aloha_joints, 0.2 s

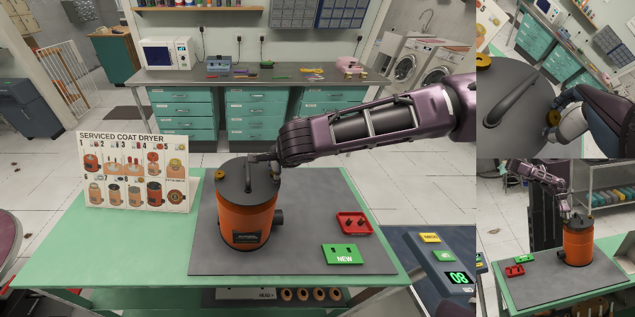R joints 128 40 -131 125 65 -62 97, 481 -134 284, -1 -1 -100, 99 -12 -1, 35, tips 13 16 104, 20 63 106, 5 63 106, -8 33 52, -18 32 47. Torso joints 745. Base. Camera 135 -9 653, 75 -6 -66, -8 -100 0
[2.231, 0.701, -2.292, 2.182, 1.139, -1.081, 1.694, 0.43, 0.013, 0.016, 0.104, 0.020, 0.063, 0.106, 0.005, 0.063, 0.106, -0.008, 0.033, 0.052, -0.018, 0.032, 0.047, 0.745, 0.000, 0.000, 0.000]

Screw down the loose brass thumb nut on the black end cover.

[2.138, 0.905, -2.179, 2.145, 1.217, -0.854, 1.015, 0.43, 0.013, 0.016, 0.105, 0.020, 0.063, 0.106, 0.005, 0.063, 0.106, -0.008, 0.032, 0.054, -0.017, 0.033, 0.050, 0.744, 0.000, 0.000, -0.001]
